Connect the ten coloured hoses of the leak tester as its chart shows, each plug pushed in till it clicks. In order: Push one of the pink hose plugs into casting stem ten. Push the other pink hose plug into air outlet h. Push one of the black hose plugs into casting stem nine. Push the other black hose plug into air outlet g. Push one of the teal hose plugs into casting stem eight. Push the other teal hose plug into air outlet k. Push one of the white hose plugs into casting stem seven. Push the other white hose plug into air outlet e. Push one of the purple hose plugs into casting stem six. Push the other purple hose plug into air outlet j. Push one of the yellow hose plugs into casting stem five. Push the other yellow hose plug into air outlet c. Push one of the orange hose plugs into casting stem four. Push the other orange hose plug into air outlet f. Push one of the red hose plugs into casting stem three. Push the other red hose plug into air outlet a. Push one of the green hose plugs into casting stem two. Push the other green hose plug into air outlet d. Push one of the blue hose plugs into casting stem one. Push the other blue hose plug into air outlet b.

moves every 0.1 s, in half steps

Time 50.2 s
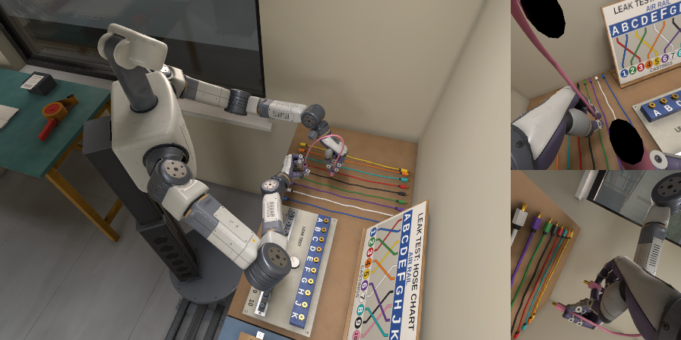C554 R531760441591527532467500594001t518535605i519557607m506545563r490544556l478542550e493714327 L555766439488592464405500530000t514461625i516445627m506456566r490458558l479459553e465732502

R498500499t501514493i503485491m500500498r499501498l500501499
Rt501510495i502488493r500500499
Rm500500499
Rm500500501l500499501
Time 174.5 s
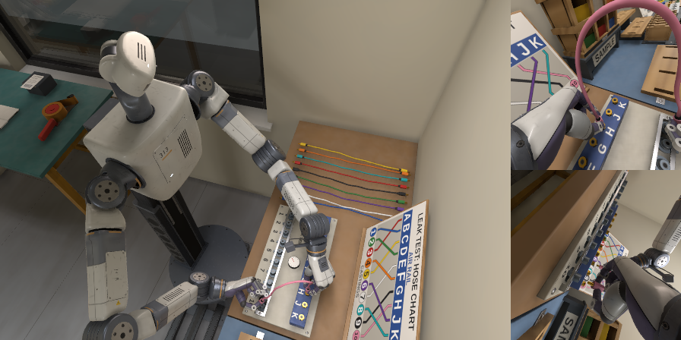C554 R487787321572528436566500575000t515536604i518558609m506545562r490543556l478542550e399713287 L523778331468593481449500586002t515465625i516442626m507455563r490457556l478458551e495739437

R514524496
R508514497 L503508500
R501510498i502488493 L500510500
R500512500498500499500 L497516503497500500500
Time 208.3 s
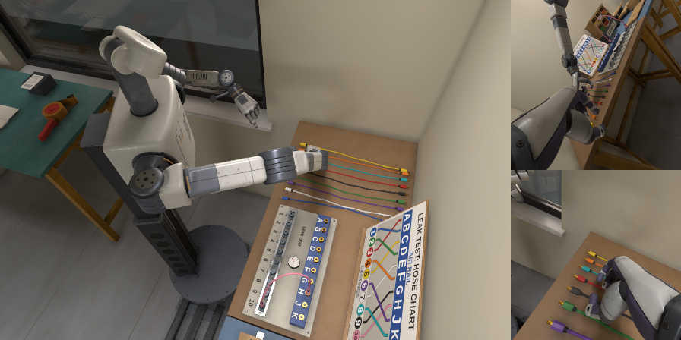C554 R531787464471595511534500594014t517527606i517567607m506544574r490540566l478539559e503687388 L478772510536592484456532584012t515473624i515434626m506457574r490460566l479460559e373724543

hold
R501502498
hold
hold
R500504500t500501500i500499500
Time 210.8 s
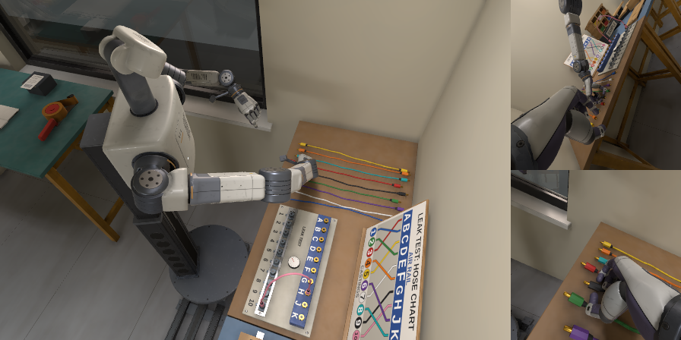C554 R523804466471595511534500594013t517527606i517567608m506544574r490540566l478539559e500706385 L478772510536592484456532584012t515473624i515434626m506457574r490460566l479460559e373724543

hold
Rt500502500i500498500 Lt500502500i500498500
Rt500505501i501494500 Lt500503500i500497500
Rt500505500
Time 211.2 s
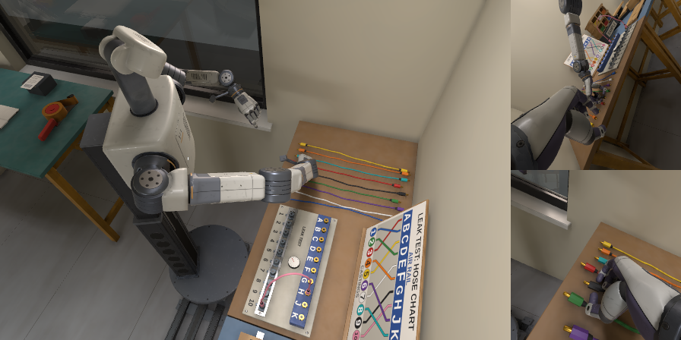C554 R523804466471595511534500594011t518528606i517565608m506544574r490540566l478539559e500706385 L478772510536592484456532584014t515474624i515433626m506457574r490460566l479460559e373724543

Ri501495500
Ri500494500 Lm500500501
Rt500502500
Rt500497500i501494499
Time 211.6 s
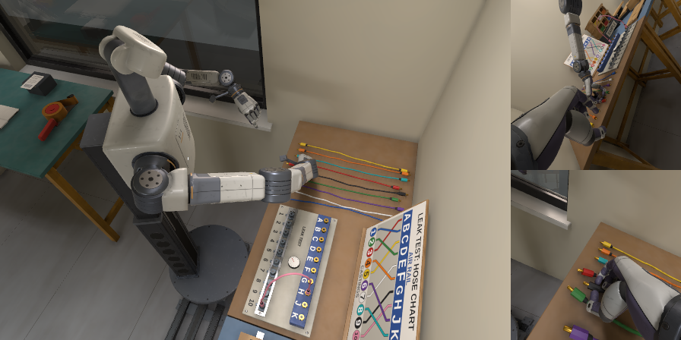C554 R523804466471595511534500594005t518532606i518559609m506544574r490540566l478539559e500706385 L478772510536592484456532584016t515475624i515431626m506457574r490460566l479460559e373724543

Rt500500499i501498499
Rt501512495i502488493m500500498r500500498l501500499
Rt502523488i504480486m500500497r500500497l501500497
Rt504527483i506476481m500500497r500500497
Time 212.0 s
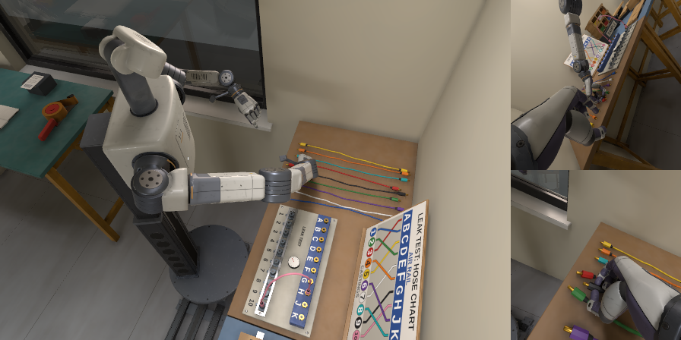C554 R523804466471595511534500594003t518533605i519557607m506544573r490540565l479539559e500706385 L478772510536592484456532584016t515475624i515431626m506457575r490460566l479460559e373724543

R498486499t504527483m500500497r500500497l501500497 L510500495499498502500
R498462499i506475480m500500497r500500497l501501498e512470484 L525500487
R499434492501496493500t503526482m500500497r500500497l501501498e519448461 L541500480499496504500
R499416480505490483500t504526481m500500497r500500497l500500498 L552500474499494507500
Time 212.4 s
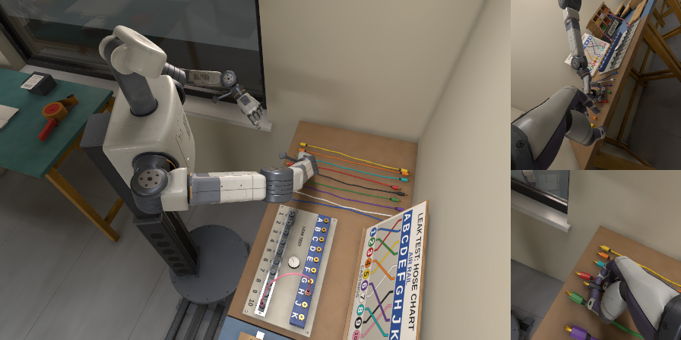C554 R522798466472595511534499594001t518535606i519557608m506544569r490540561l479540555e502701381 L482772508535592483455532583016t515475624i515431626m506457575r490460566l479460559e377725546

R495412466507482474500m500500497l500500498 L560500468498492509500
R490420460510480471500m500500497r500501497l500500498 L567500463498492509500
R490426457509478468500 L570500463498492509500
R490426457511478467500i507474478m500501497l500501499 L573498463499492507500
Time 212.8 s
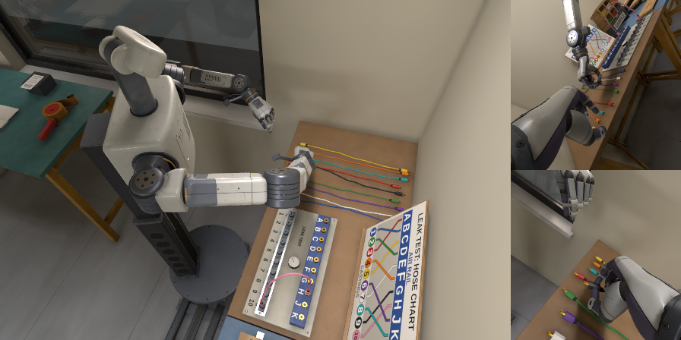C554 R521782459490599514521488597000t518535606i518557609m506544565r490541558l479540552e505685368 L495772501530594484449530580016t515475624i515431626m506457575r490460566l479460559e393726551

R491428455511478467500 L573498463499490507500
R490428454511478467500r499501499l500501499 L571498461498490509500
R490430454511478467500 L571500461496490507500
R491434455511478467500 L571500461496492507500
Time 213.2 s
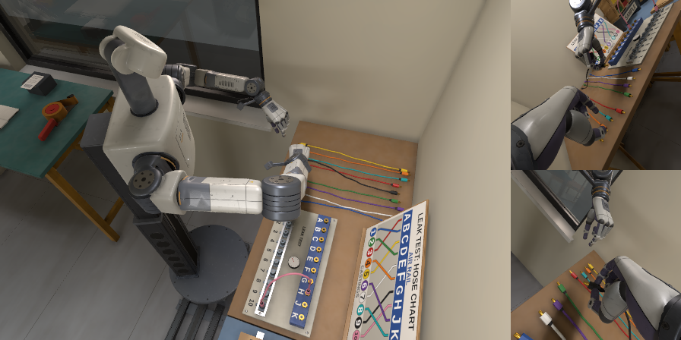C554 R520768450510597521502479598001t518535606i518557609m506545563r490541557l478541551e503675354 L509772494525595484442528576016t515475624i515431626m506457575r490460566l479460559e408732549

R491440455511478467500r500501499l500501500 L573500463498492509500
R491444455509478465500 L574498461498492509500
R493448457509478465500 L571500461498490509500
R491450455511478467500 L571500461498490509500
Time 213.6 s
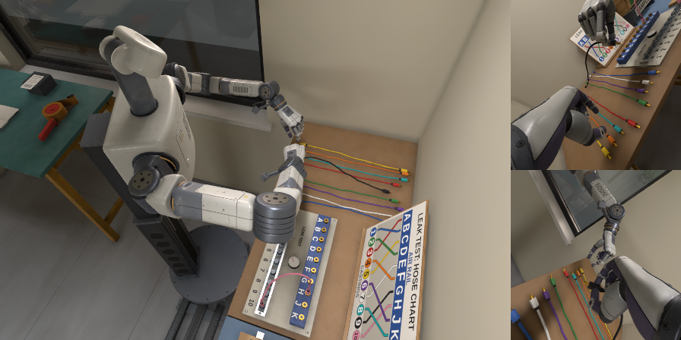C554 R520756442529591530482474595001t518535606i518557609m506545563r490542556l478542551e499672338 L523772487520596483436526572016t515475624i515431626m506457575r490460566l479460559e424740542

R491456455511478467500 L570500463499492507500
R491460455511478467500 L571498461499492507500
R491466455511478467500 L571500461498492509500
R491470455511478467500 L573500463498490509500
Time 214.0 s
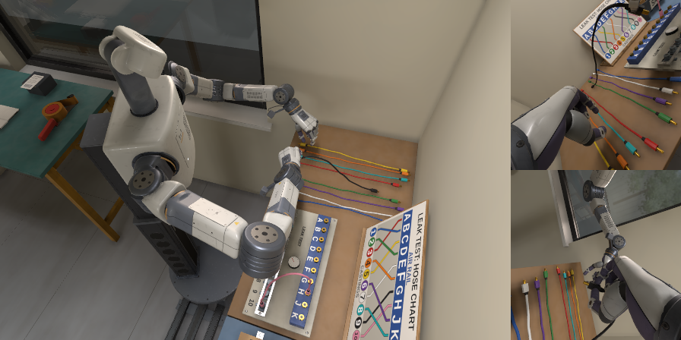C554 R519747434543580542462474589001t518535606i518557609m506545563r490542556l478542551e490679321 L537772479515597483431523568016t515475624i515431626m506457575r490460566l479460559e439743534

R494472455511478467500 L573500463498490509500
R494472455511478467500 L570500463499492507500
R494472452512478465500 L570498463499492507500
R494472455510478464500 L567498466499492507500
